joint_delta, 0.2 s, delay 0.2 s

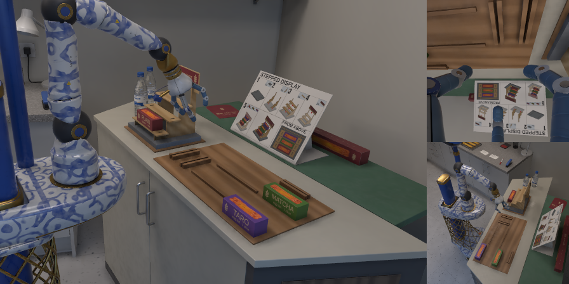R joints -5 -7 -4 126 -12 34 -46, 475 -20 214, 48 -10 -87, 52 83 19, 84, tips 0 -49 146, 43 25 147, -43 25 146. Torso joints 581. Base. Camera -245 -1164 675, 53 75 -39, 83 -56 6

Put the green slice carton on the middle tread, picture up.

R561592387391637555230501t500500500i500500499m500500500 B500500500
